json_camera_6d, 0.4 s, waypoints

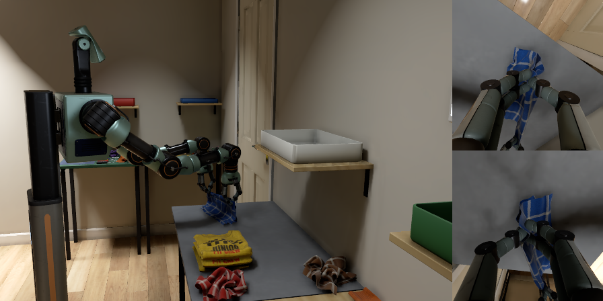R 23 231 1821, 1 96 29, -94 11 -33, 0, tips 0 -9 145, 12 4 147, -12 2 147. L -92 197 2001, 12 98 14, 77 -18 61, 0, tips 0 9 146, 12 -2 145, -12 -2 147. Base. Camera 1413, 1 -98 -18
{"right": {"position": [0.023, 0.231, 1.821], "rotation": [0.343, 0.269, -0.900, -0.939, 0.111, -0.325], "gripper": 0.000, "thumb": [0.000, -0.009, 0.145], "index": [0.012, 0.004, 0.147], "middle": [-0.012, 0.002, 0.147]}, "left": {"position": [-0.092, 0.197, 2.001], "rotation": [-0.627, -0.038, 0.778, 0.771, -0.178, 0.612], "gripper": 0.000, "thumb": [0.000, 0.009, 0.146], "index": [0.012, -0.002, 0.145], "middle": [-0.012, -0.002, 0.147]}, "base": [0.000, 0.000, 0.000]}

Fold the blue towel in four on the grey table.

{"right": {"position": [0.055, 0.262, 1.847], "rotation": [0.349, 0.255, -0.902, -0.929, 0.224, -0.295], "gripper": 0.000, "thumb": [0.000, 0.016, 0.131], "index": [0.012, -0.015, 0.136], "middle": [-0.012, -0.019, 0.135]}, "left": {"position": [-0.061, 0.229, 2.028], "rotation": [-0.624, -0.064, 0.779, 0.757, -0.296, 0.582], "gripper": 0.000, "thumb": [0.000, -0.017, 0.130], "index": [0.012, 0.015, 0.136], "middle": [-0.012, 0.019, 0.135]}, "base": [0.000, 0.000, 0.000]}
